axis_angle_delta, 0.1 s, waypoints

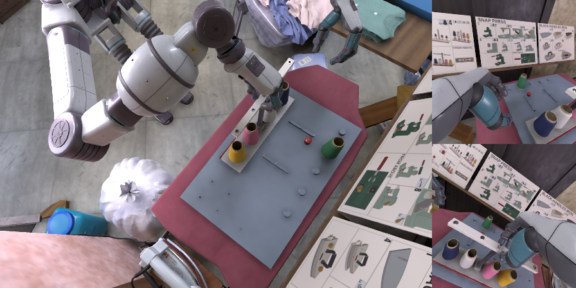R 779 -70 1058, 4 2 -100, 100 6 5, 16, tips 20 39 154, 34 75 155, 9 76 153. L 812 220 983, 1 -57 -82, -100 0 -1, 46, tips 21 -25 153, 34 -91 154, 9 -90 155. Base. Camera 977 -396 1736, -28 20 -94, 74 67 -8

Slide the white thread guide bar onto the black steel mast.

right position: 0.1 -0.1 0.6; rotation: 0.55 0.81 0.19 0.1; gripper: 2.0; thumb: 0.0 -0.3 0.0; index: 0.0 0.5 0.0; middle: 0.0 0.5 0.0
left position: 2.2 -9.4 -0.1; rotation: 0.58 -0.19 -0.79 13.1; gripper: 3.0; thumb: 0.0 -0.8 0.0; index: 0.0 0.9 0.0; middle: 0.0 0.9 0.0
